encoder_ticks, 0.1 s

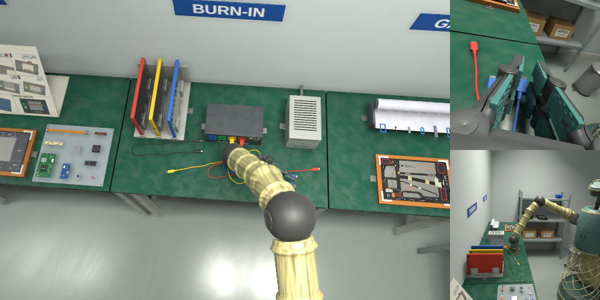R joints 118 15 3 84 122 95 156, 684 -514 44, -64 -68 -36, -73 69 0, 15. Torso joints 552. Base. Camera 468 -171 1306, 31 -13 -94, -39 -92 0
3392,2221,2079,3005,3435,3124,3827,15,552,0,0,2048

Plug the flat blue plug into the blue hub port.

3426,2207,2081,3035,3407,3118,3803,0,552,0,0,2048
